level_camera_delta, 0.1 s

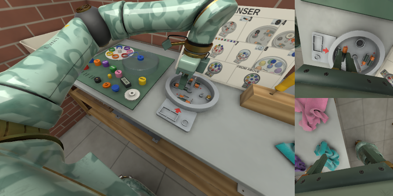R 543 112 -195, 0 100 0, -52 0 -85, 110. L 133 254 278, -1 100 0, 56 1 83, 13. Base. Head 32 50. Camera 329, 0 77 64, 100 0 0

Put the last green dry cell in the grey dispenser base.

R499500500500500500500 L524509490500501499497 B500500500
